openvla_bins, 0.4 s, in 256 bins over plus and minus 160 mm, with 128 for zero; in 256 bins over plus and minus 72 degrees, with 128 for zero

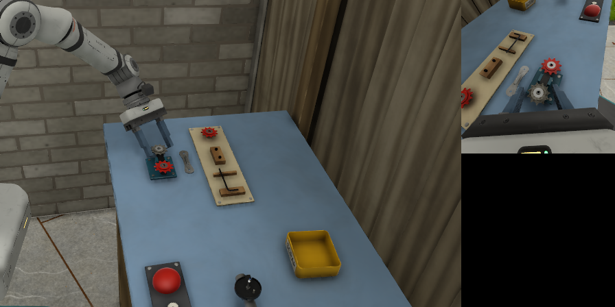R -190 -16 1396, 42 91 7, -71 38 -60, 58. Camera 910, 11 -78 -61

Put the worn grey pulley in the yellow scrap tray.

128 128 128 128 128 128 29
